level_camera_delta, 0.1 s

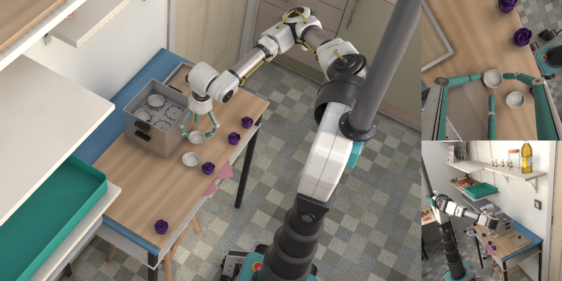R 79 1572 1238, -1 100 9, 5 9 -99, 62, tips 0 -37 200, 32 19 199, -32 18 200. Base. Camera 1640, 6 79 60, 100 -8 0

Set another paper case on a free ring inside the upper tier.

R500518499500500500504t500499500i502501500m498501500 B500500500
